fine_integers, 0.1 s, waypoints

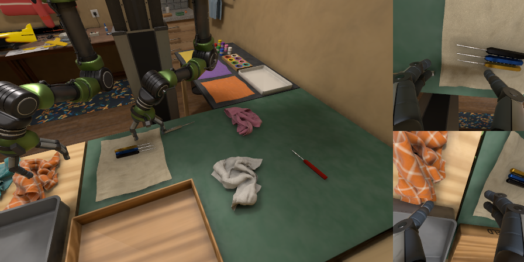R 398 -378 132, -3 8 -100, -41 91 9, 95, tips 0 -56 146, 12 55 147, -12 55 146. L 274 -52 60, 0 -1 -100, 11 -99 1, 100, tips 0 58 147, 12 -59 148, -12 -59 148. Base. Camera 857 31 600, -70 15 -70, 25 97 -4
39838,-37770,13208,6610,-30512,-1313,9488,0,-5649,14586,1152,5550,14667,-1152,5549,14630,27363,-5180,5993,31296,1696,-64,10006,0,5846,14677,1152,-5863,14759,-1152,-5877,14758,0,0,0

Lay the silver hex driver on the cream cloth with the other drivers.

39854,-37800,13196,6606,-30526,-1253,9479,0,-5734,14575,1151,5542,14676,-1152,5512,14634,24388,1502,5431,31373,2113,-67,10414,0,6029,14590,1151,-5970,14664,-1152,-6046,14666,-37,-20,0
